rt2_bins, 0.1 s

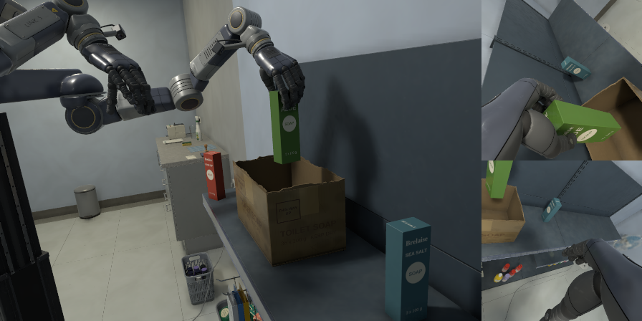R 424 67 398, 0 0 -100, 100 0 0, 96, tips 15 -12 123, 21 106 124, 4 106 125, -13 107 122, -28 104 102. L 661 333 370, 16 19 -97, -77 64 0, 35, tips 16 -20 124, 21 -70 125, 4 -70 125, -12 -69 122, -28 -66 110. Camera 984 -444 444, -49 84 -24, 87 49 -9

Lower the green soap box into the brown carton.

0 128 128 128 128 128 128 0 128 128 128 128 128 128 128 128 128 128 128 128 128 128 128 128 128 114 128 128 128 200 128 128 128 128 128 128 128 128 128 128 128 128 128 128 128
